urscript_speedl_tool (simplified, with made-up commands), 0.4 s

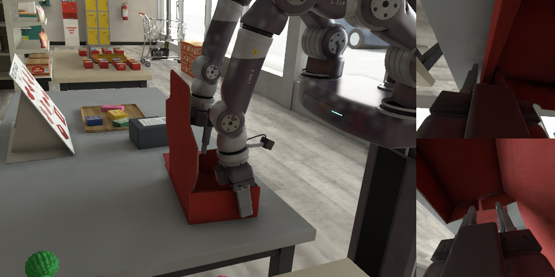R -23 389 980, -11 99 -3, -98 -12 -16, 46. L 98 442 758, 22 97 7, -26 -1 97, 34. Base. Camera 472, 1 34 94, 100 -4 0

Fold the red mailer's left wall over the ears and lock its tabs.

right: speedl(in_tool([0.000, 0.000, 0.000, 0.00, 0.00, 0.00]), a=5)
right: rq_move(131)
left: speedl(in_tool([-0.003, -0.002, 0.011, 0.00, 0.00, 0.00]), a=5)
left: rq_move(254)
set_base([0.000, 0.000, 0.000])
